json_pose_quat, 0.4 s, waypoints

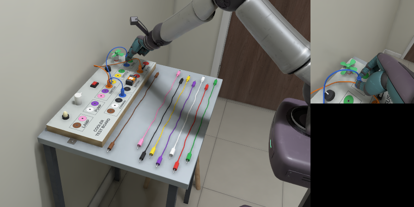R 714 -264 887, 55 16 -82, 26 -97 -1, 1, tips 15 34 124, 16 56 126, 6 45 64, -10 43 57, -22 42 52. Base. Camera 288 787 1534, 22 -76 -61, -94 -32 7
{"arm": {"position": [0.714, -0.264, 0.887], "rotation": [0.044, -0.946, -0.123, -0.298], "gripper": 0.001, "thumb": [0.015, 0.034, 0.124], "index": [0.016, 0.056, 0.126], "middle": [0.006, 0.045, 0.064], "ring": [-0.010, 0.043, 0.057], "little": [-0.022, 0.042, 0.052]}, "base": [0.000, 0.000, 0.000]}

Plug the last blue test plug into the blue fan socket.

{"arm": {"position": [0.713, -0.264, 0.878], "rotation": [0.046, -0.944, -0.123, -0.304], "gripper": 0.000, "thumb": [0.016, 0.044, 0.122], "index": [0.017, 0.048, 0.123], "middle": [0.007, 0.045, 0.065]}}
